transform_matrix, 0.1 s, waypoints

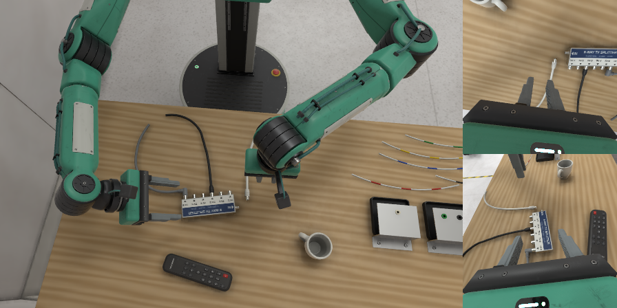R 780 -83 117, -15 78 -61, 98 19 0, 68. L 708 129 124, 0 0 -100, 3 -100 0, 24. Camera 942 65 838, -37 -3 -93, -9 100 0
right matrix: -0.120 0.981 -0.150 0.780 0.601 0.192 0.776 -0.083 0.791 0.003 -0.612 0.117; gripper: 0.068
left matrix: 0.999 0.032 -0.003 0.708 0.032 -1.000 0.001 0.129 -0.003 -0.001 -1.000 0.124; gripper: 0.024

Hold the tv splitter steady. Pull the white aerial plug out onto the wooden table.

right matrix: -0.116 0.982 -0.152 0.779 0.603 0.191 0.775 -0.082 0.789 -0.002 -0.614 0.117
left matrix: 1.000 0.026 -0.009 0.708 0.026 -1.000 0.003 0.128 -0.009 -0.003 -1.000 0.123
